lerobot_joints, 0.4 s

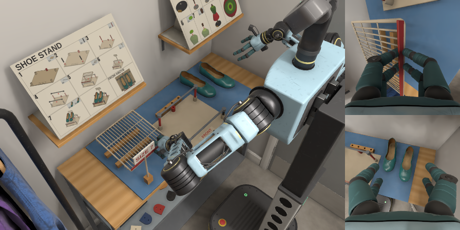R joints -22 38 20 134 -133 69 -90, 452 -319 281, 68 18 -71, 26 -97 0, 93, tips 19 -55 131, 19 54 131, -19 54 131, -19 -54 131. L joints 31 72 -81 114 -3 -41 89, 444 302 96, 66 -1 -75, -75 0 -66, 0, tips 19 7 128, 19 -9 131, -19 -8 130, -19 8 129. Torso joints 870. Base. Camera -184 835 1253, 46 -47 -75, -73 -68 -2
{"right_j1.pos": -21.7, "right_j2.pos": 38.0, "right_j3.pos": 20.3, "right_j4.pos": 134.1, "right_j5.pos": -133.1, "right_j6.pos": 68.6, "right_j7.pos": -90.3, "right_grip.pos": 83, "right_thumb_x.pos": 18.6, "right_thumb_y.pos": -54.8, "right_thumb_z.pos": 131.0, "right_index_x.pos": 18.6, "right_index_y.pos": 54.4, "right_index_z.pos": 131.2, "right_middle_x.pos": -18.6, "right_middle_y.pos": 54.4, "right_middle_z.pos": 131.2, "right_ring_x.pos": -18.6, "right_ring_y.pos": -54.4, "right_ring_z.pos": 131.2, "left_j1.pos": 31.2, "left_j2.pos": 71.6, "left_j3.pos": -80.9, "left_j4.pos": 114.0, "left_j5.pos": -2.8, "left_j6.pos": -41.5, "left_j7.pos": 89.4, "left_grip.pos": 0, "left_thumb_x.pos": 18.8, "left_thumb_y.pos": 6.7, "left_thumb_z.pos": 128.4, "left_index_x.pos": 18.6, "left_index_y.pos": -8.9, "left_index_z.pos": 131.0, "left_middle_x.pos": -18.6, "left_middle_y.pos": -8.5, "left_middle_z.pos": 130.5, "left_ring_x.pos": -18.6, "left_ring_y.pos": 8.0, "left_ring_z.pos": 129.4, "t1.pos": 869.8, "forward.pos": 0.0, "left.pos": 0.0, "turn_left.pos": 0.0}

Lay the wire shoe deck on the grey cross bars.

{"right_j1.pos": -21.6, "right_j2.pos": 38.0, "right_j3.pos": 20.2, "right_j4.pos": 134.0, "right_j5.pos": -133.2, "right_j6.pos": 68.6, "right_j7.pos": -90.3, "right_grip.pos": 83, "right_thumb_x.pos": 18.6, "right_thumb_y.pos": -55.1, "right_thumb_z.pos": 131.5, "right_index_x.pos": 18.6, "right_index_y.pos": 54.8, "right_index_z.pos": 131.1, "right_middle_x.pos": -18.6, "right_middle_y.pos": 54.8, "right_middle_z.pos": 131.1, "right_ring_x.pos": -18.6, "right_ring_y.pos": -54.8, "right_ring_z.pos": 131.1, "left_j1.pos": 17.8, "left_j2.pos": 70.6, "left_j3.pos": -81.1, "left_j4.pos": 126.1, "left_j5.pos": -41.9, "left_j6.pos": -55.7, "left_j7.pos": 110.8, "left_grip.pos": 0, "left_thumb_x.pos": 18.9, "left_thumb_y.pos": -10.3, "left_thumb_z.pos": 119.4, "left_index_x.pos": 18.6, "left_index_y.pos": 23.1, "left_index_z.pos": 108.0, "left_middle_x.pos": -18.6, "left_middle_y.pos": 22.7, "left_middle_z.pos": 108.0, "left_ring_x.pos": -18.6, "left_ring_y.pos": -21.0, "left_ring_z.pos": 110.9, "t1.pos": 869.8, "forward.pos": -0.1, "left.pos": 0.0, "turn_left.pos": 0.0}
